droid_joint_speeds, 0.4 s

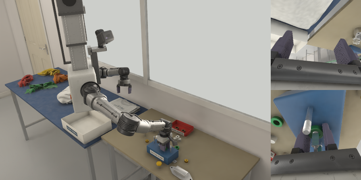R joints 84 70 -113 102 81 -63 -85, 451 -439 75, 0 0 -100, -87 -49 0, 30. L joints 33 57 -39 136 86 -95 118, 327 220 190, -13 -32 -94, 79 -61 9, 94. Torso joints 421. Base. Camera -3 -1705 1173, 19 87 -45, 97 -25 -6

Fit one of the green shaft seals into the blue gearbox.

[0.00, 0.00, 0.01, -0.01, 0.00, 0.00, -0.01, 0.51, 0.00, -0.01, 0.00, 0.00, 0.00, 0.00, 0.00, 0.00, 0.000, 0.000, 0.000, 0.000]
